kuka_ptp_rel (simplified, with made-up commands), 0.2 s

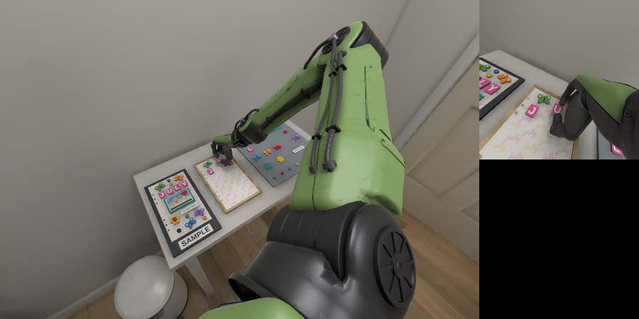R joints -49 111 106 -12 131, 469 -403 19, 6 25 -97, 97 -24 0, 10, tips 18 29 107, 18 63 108, 7 44 63, -10 42 56. Torso joints 636. Base. Head -51 48. Camera 99 -61 581, 42 -52 -75, -78 -63 0

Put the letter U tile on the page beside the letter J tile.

PTP_REL {A1 -1.85, A2 3.42, A3 4.66, A4 -8.11, A5 2.89}
GRIP(0.0)
